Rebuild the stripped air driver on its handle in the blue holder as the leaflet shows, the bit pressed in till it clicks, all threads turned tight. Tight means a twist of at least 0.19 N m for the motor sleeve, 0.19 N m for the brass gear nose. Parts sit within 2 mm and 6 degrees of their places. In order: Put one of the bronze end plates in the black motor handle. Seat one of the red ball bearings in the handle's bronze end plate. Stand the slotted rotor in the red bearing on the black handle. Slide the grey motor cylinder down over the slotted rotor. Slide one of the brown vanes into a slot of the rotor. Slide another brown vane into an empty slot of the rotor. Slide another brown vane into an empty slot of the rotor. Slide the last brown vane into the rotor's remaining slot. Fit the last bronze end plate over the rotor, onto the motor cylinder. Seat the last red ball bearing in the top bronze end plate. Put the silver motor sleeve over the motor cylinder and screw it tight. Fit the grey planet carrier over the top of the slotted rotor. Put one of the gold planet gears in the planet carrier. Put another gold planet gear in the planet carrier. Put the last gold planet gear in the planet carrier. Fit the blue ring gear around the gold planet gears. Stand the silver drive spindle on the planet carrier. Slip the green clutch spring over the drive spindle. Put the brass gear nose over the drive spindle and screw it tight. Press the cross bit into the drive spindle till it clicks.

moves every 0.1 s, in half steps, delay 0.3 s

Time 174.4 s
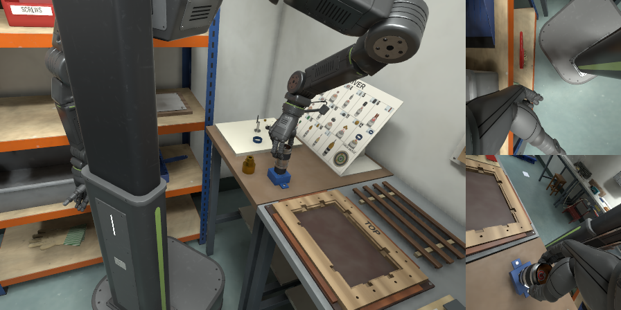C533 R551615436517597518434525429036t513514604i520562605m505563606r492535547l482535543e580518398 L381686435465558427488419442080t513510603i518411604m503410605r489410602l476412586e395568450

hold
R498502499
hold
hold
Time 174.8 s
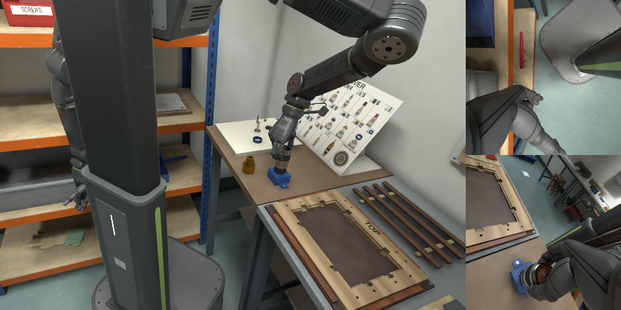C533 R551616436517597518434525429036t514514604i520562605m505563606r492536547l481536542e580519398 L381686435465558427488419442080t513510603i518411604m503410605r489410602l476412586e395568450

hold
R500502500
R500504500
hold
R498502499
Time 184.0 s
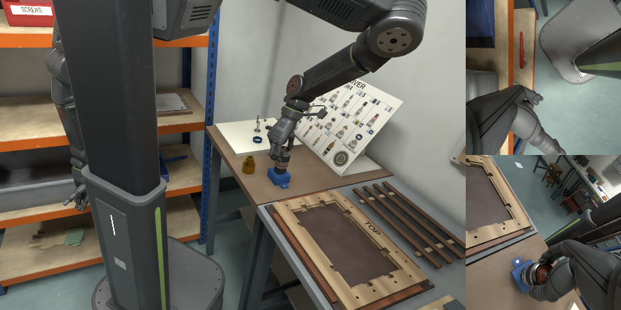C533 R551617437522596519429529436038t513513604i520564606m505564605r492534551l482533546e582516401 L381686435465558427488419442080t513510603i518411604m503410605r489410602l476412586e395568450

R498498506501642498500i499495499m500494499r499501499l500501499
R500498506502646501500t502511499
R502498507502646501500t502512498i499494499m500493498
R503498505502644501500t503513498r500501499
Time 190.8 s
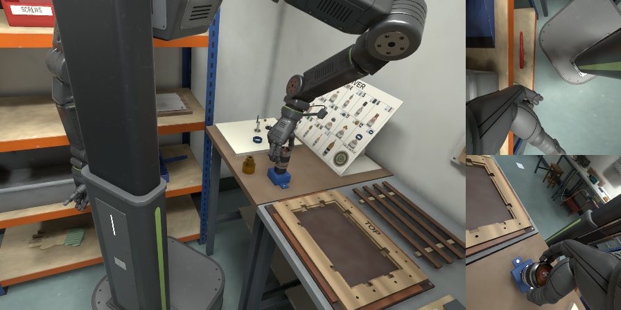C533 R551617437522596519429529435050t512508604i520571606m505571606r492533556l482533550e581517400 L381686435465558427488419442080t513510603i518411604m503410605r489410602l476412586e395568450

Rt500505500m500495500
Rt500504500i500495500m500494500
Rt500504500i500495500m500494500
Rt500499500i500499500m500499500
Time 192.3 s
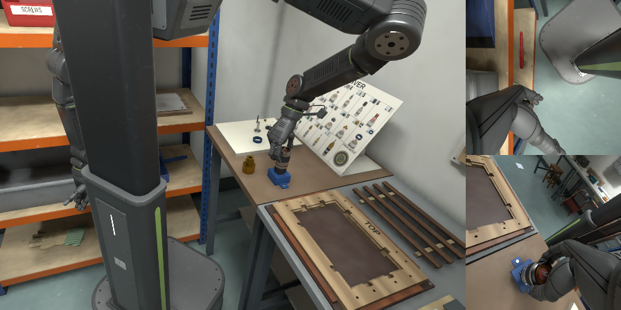C533 R551617437522596519429529436037t512514604i520564605m505564605r492533552l482533546e581517400 L381686435465558427488419442080t513510603i518411604m503410605r489410602l476412586e395568450

R500498506503646499500
R501500504500646500500t503513498r500501499l500501499
R501500504502644501500
R501500503502642501500
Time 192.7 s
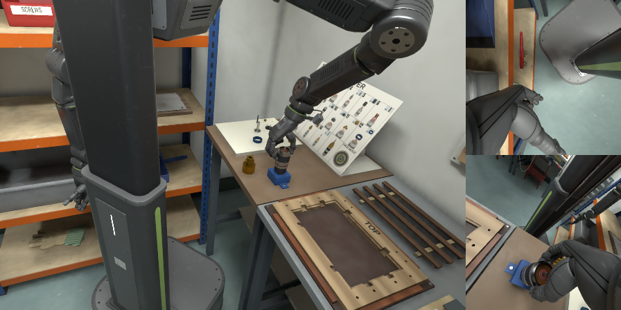C533 R551617437530596502405530494037t511513604i520564605m505563605r492533549l482534544e581515395 L381686435465558427488419442080t513510603i518411604m503410605r489410602l476412586e395568450

R502500501502642501500
R502498501500642500500r500501499
R504500501500642500500
R504500499501644498500
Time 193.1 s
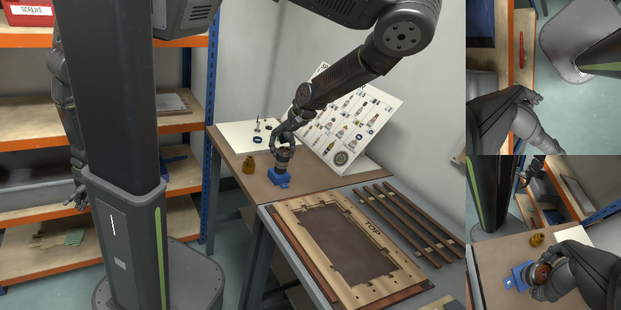C533 R551617437521595479432530567037t512513604i521564605m505563605r492534548l482535543e579513389 L381686435465558427488419442080t513510603i518411604m503410605r489410602l476412586e395568450

R504500499501646498500
R503500499501648498500t504513498i499493499r499501499
R501500496501648498500
R501500496501648498500
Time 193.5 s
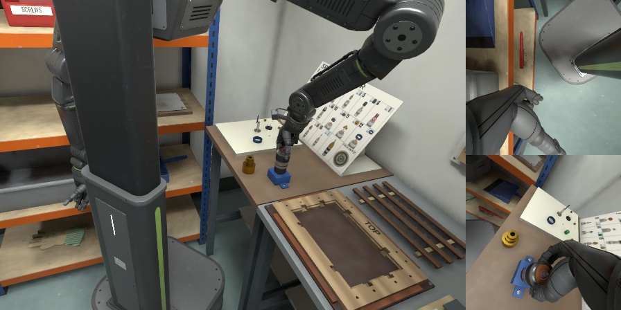C533 R551617437498595470503530595038t511514604i521564605m505564605r492535548l482535543e577513385 L381686435465558427488419442080t513510603i518411604m503410605r489410602l476412586e395568450

R499500496501648498500
R497500495498648499500
R497500495498648499500e491544520
R495500494498640499500
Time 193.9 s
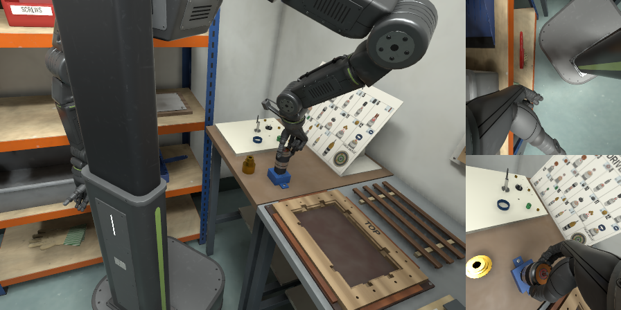C533 R552617437476596482574530560037t512514604i520564605m505564605r491536547l482535543e576518384 L381686435465558427488419442080t513510603i518411604m503410605r489410602l476412586e395568450

R497500497498600499500
hold
hold
hold
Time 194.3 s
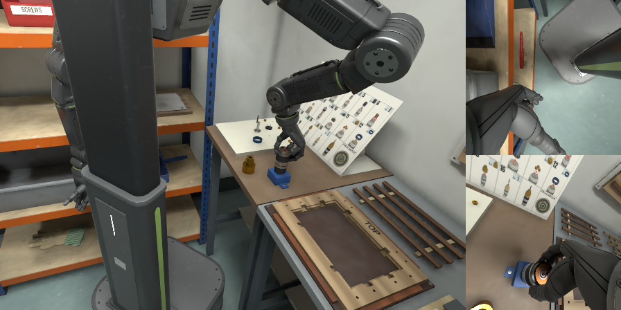C533 R552617437471596506594530483037t513514604i520564605m505564605r491536547l482535543e574525386 L381686435465558427488419442080t513510603i518411604m503410605r489410602l476412586e395568450

hold
Rt502509499i499494499m500495499
Rt501503500i500498500m500498500
Rt500499500i500501500m500501500
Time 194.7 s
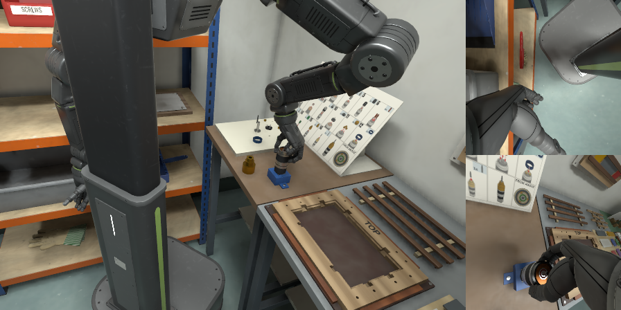C533 R552617436473596512588529462037t513514604i520564605m505564605r491536547l482535543e573527387 L381686435465558427488419442080t513510603i518411604m503410605r489410602l476412586e395568450

Rt500499500i500501500m500502500
Rt500498500i500502500m500502500
Rt500498500i500502500m500502500
Rt500495500i500505500m500505500r500499501l500500501
Rt500497500m500505500r500498503l500500502
Rm500503500r500499505l500499503
Ri499500500l501498505
R497498501500494500500r500500502
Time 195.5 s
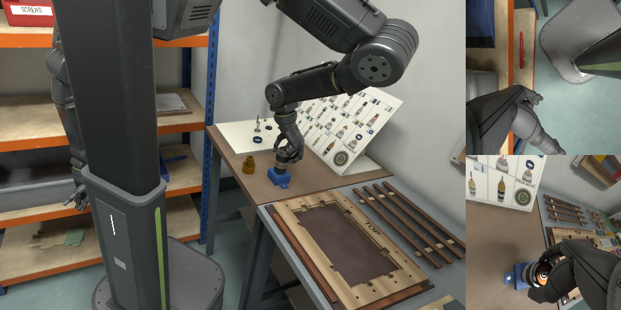C533 R551617437473596512588529462044t512511604i521567605m505567605r491536547l482535543e573527387 L381686435465558427488419442080t513510603i518411604m503410605r489410602l476412586e395568450

R499498504500454500500r500500502l500500502
R498500506500408500500l500500501
R500500506500372500500r500500502l500500501
R498500506500358500500
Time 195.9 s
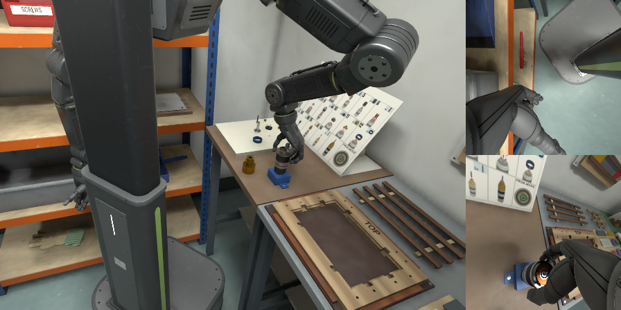C533 R551617437473596511588529462050t512508604i520571605m505571605r491534552l482533548e573527387 L381686435465558427488419442080t513510603i518411604m503410605r489410602l476412586e395568450

R497498503500352500500r500500502
R497498503500352500500
R495498503502352501500
R495498503502352501500
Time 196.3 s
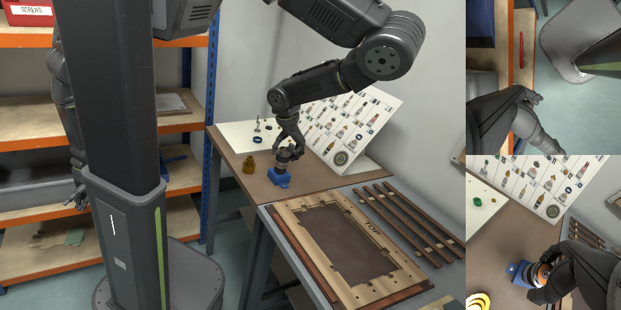C533 R551618437471596493593530520050t512508604i520570605m505571605r491534554l482533549e575523385 L381686435465558427488419442080t513510603i518411604m503410605r489410602l476412586e395568450

R493498502502352501500
R493500502502354501500
R494498500502356501500
R496498501502358501500
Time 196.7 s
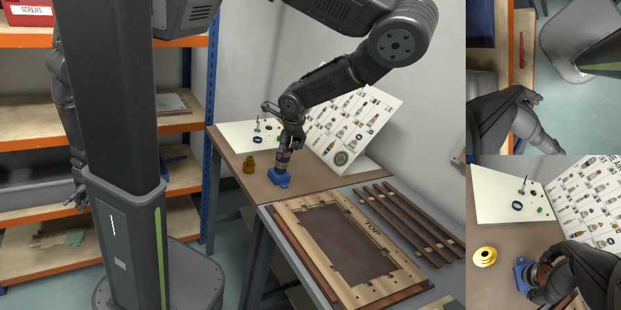C533 R551617437486595473545530584050t512508604i520570605m505571605r491534555l482533549e576516384 L381686435465558427488419442080t513510603i518411604m503410605r489410602l476412586e395568450

R496498501502360501500e515492532
R496498501499360502500
R496498501499358502500
R494498498499356502500
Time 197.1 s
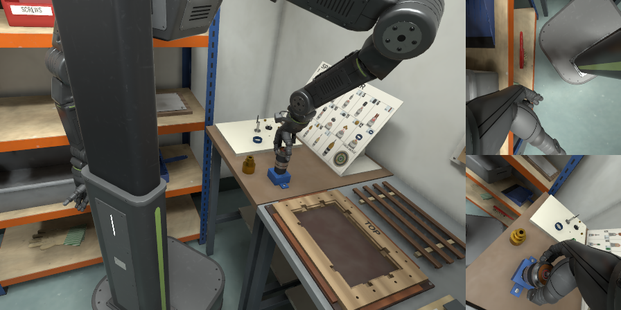C533 R551617437511595472466530589050t512508604i520570605m505571605r491534555l482533549e578513385 L381686435465558427488419442080t513510603i518411604m503410605r489410602l476412586e395568450

R495498496499354502500
R495498494499352502500
R497498495497352501500
R499500496497356501500
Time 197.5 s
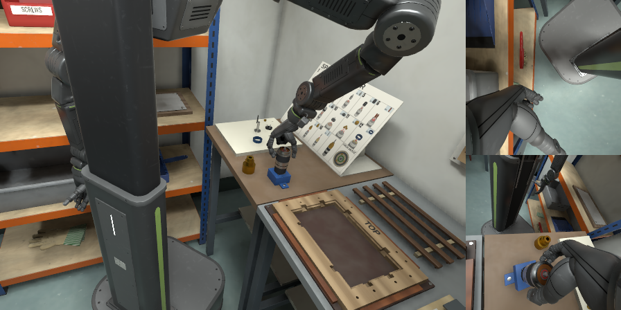C533 R551617437527595486416530545050t512508604i520570605m505571605r491534555l482533549e580513391 L381686435465558427488419442080t513510603i518411604m503410605r489410602l476412586e395568450

R501500496498392499500
R499500497498438499500
R498498499
hold
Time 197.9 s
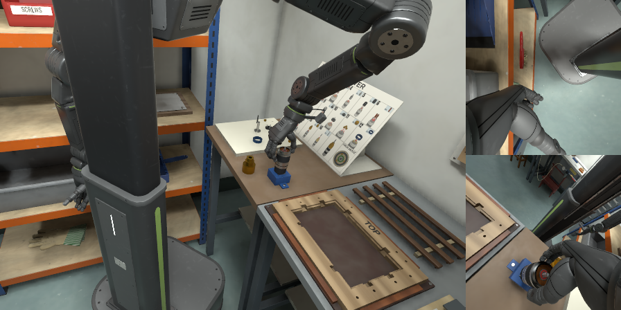C533 R551617437526596514415530457050t512508604i520570605m505571605r491534555l482533549e581516397 L381686435465558427488419442080t513510603i518411604m503410605r489410602l476412586e395568450

hold
hold
Rt500505500i500496500m500495500l501499501
Ri500495500
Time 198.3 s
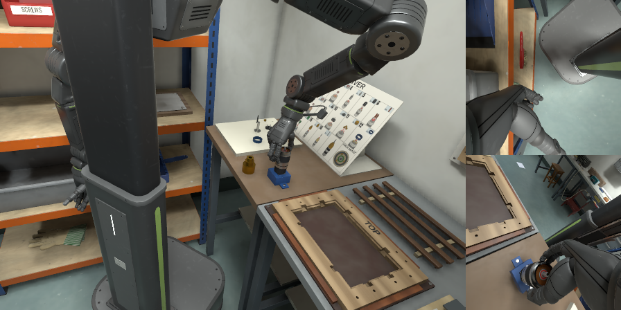C533 R551617437521596520430529435050t512508604i520570605m505571605r491534555l482533549e581517400 L381686435465558427488419442080t513510603i518411604m503410605r489410602l476412586e395568450

Rt500505500m500495500
Rt500504500i500495500m500495500
Rt500499500i500495500m500495500
Rt500501500i500499500m500499500
Rt500506499i500498499m500498499r500500499l500500499
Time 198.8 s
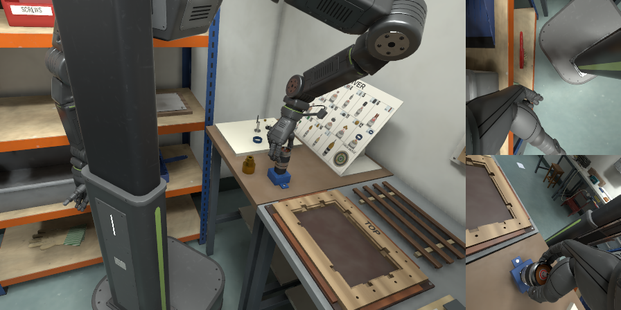C533 R551617437521596520430529435041t513512605i520566605m505566605r491534555l482532550e581517400 L381686435465558427488419442080t513510603i518411604m503410605r489410602l476412586e395568450

Rt501512498i500497499m500497498r500500497l500500498
Rt501513498i500494499m500495498
Rl501500498
Ri499493499m500494499r500500498l501501498
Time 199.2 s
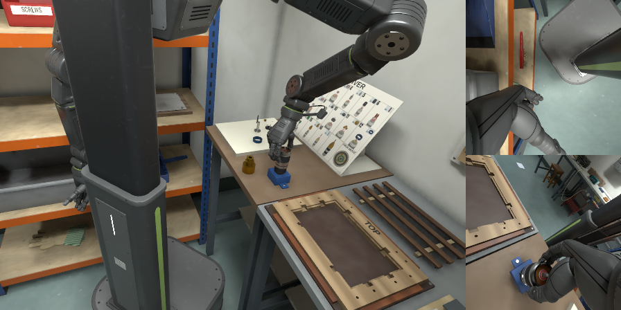C533 R551617437521596520430529435040t512512605i520565605m505564606r491534555l482532550e581517400 L381686435465558427488419442080t513510603i518411604m503410605r489410602l476412586e395568450

Rr500500498
R498500499500516500500r500500498l500500498
R497500501500560500500t501512499r500500498l500500498
R497500503500606500500
R498500506500634500500r500501498l500500498
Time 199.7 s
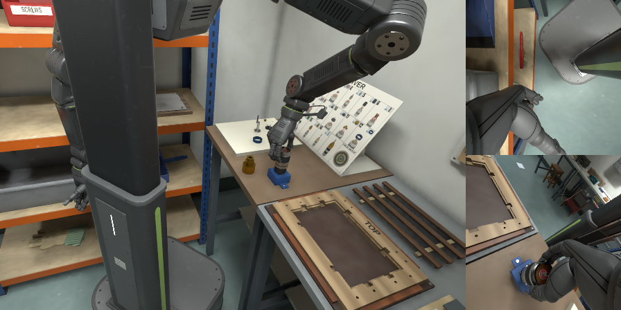C533 R551617437521596520430529435038t513514604i520564605m505564605r491534552l483533547e581517400 L381686435465558427488419442080t513510603i518411604m503410605r489410602l476412586e395568450

R500500506500644500500
R500500506500648500500
R501500504501648498500t503512498r500501498l500501499
R503500505501644498500
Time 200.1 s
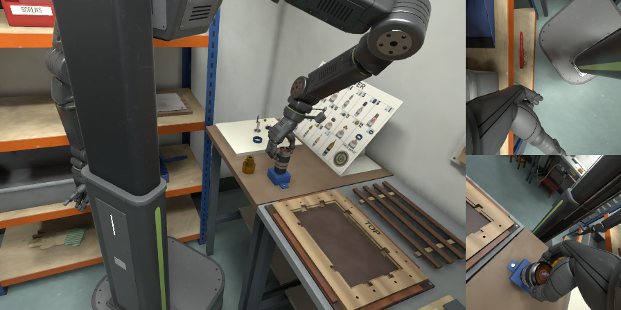C533 R551617437527596510411529466038t512513605i520564605m505563605r492534550l482533545e581516396 L381686435465558427488419442080t513510603i518411604m503410605r489410602l476412586e395568450

R503500503502642501500
R504500501502640501500
R502500501502640501500
R503500499500642500500
